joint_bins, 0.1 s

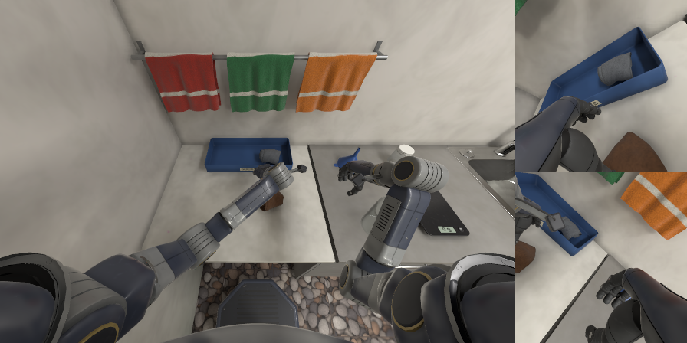R joints 37 21 -11 117 24 -104 -20, 435 -306 490, 0 0 -100, 99 14 0, 43, tips 15 18 124, 21 75 125, 4 76 125, -13 76 122, -28 78 109. L joints -21 36 -31 67 -18 -85 68, 538 -43 356, 2 1 -100, -94 -33 -2, 96, tips 15 11 123, 21 -104 125, 4 -105 125, -13 -106 121, -28 -102 103. Torso joints 752. Base. Head 0 52. Camera 109 -1 984, 62 0 -79, 0 -100 0

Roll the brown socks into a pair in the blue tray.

128 128 128 128 128 128 128 113 128 128 128 128 128 128 128 128 128 128 128 128 128 128 128 129 125 127 133 126 129 127 255 128 128 128 128 128 128 128 128 128 128 128 128 128 128 128 128 128 128 128 128 128
